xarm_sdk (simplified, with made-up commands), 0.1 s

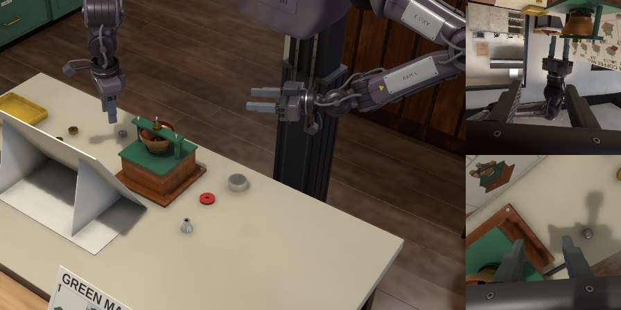R 509 -209 164, 1 0 -100, -41 -91 0, 44. L 283 80 229, 48 -87 -12, 88 48 0, 53. Base. Camera 1402 937 1200, -60 -49 -63, -65 76 3
right.set_servo_cartesian([508.7, -208.9, 163.7, -179.8, -0.3, -24.4])
right.set_gripper_position(341)
left.set_servo_cartesian([282.9, 80.2, 228.5, 179.1, 83.0, 117.7])
left.set_gripper_position(406)
base.move(0.0, 0.0, 0.0)

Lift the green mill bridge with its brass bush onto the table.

right.set_servo_cartesian([494.4, -159.9, 187.1, -179.8, 0.2, -46.4])
left.set_servo_cartesian([283.0, 81.0, 228.7, 179.0, 83.0, 117.6])
base.move(-0.1, 0.0, 0.0)
